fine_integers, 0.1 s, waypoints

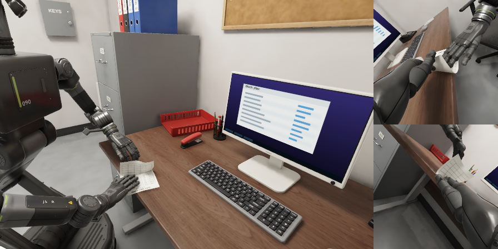R 420 -81 675, 9 43 -90, 18 88 44, 30, tips 56 104 75, 27 143 97, 4 154 102, -18 145 98, -40 123 85. L 382 58 766, 19 -15 -97, -87 43 -24, 0, tips 55 -104 74, 21 -106 124, 5 -106 125, -13 -107 122, -32 -103 103. Camera 749 -667 1285, -10 91 -39, 99 12 2
42032,-8076,67470,3061,29947,6971,2967,5576,10381,7456,2677,14346,9704,425,15350,10173,-1752,14452,9759,-3996,12271,8539,38176,5804,76630,-15891,25912,-3547,0,5535,-10360,7428,2136,-10582,12417,451,-10626,12512,-1288,-10674,12197,-3196,-10274,10304

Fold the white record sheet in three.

41924,-8234,66831,3143,30119,6488,1490,5483,10379,7458,2744,14050,10015,317,14592,10988,-1773,14407,9815,-3983,12251,8493,40094,3843,77121,-15389,26769,-3119,30,5533,-10363,7425,2156,-10601,12466,451,-10652,12489,-1292,-10691,12108,-3198,-10278,10301
